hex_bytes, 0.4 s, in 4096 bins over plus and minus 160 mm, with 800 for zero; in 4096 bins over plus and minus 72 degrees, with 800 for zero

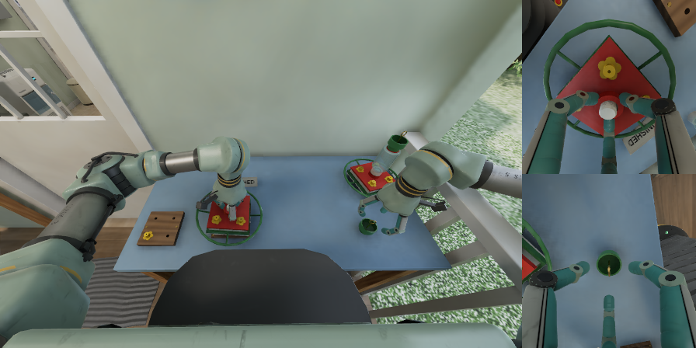R 362 505 262, 0 100 0, -77 0 -63, 65, tips 0 -40 147, 35 20 147, -35 20 147. L -101 510 298, -12 99 1, -96 -12 25, 34, tips 0 25 145, 21 -12 146, -23 -13 146. Base. Camera 599, 0 75 66, 100 0 0

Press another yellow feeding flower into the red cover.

8008008008008008008AF8008008008008008008008008008028117EE85C7EA7FFDE2800800800800800800800800800800800800
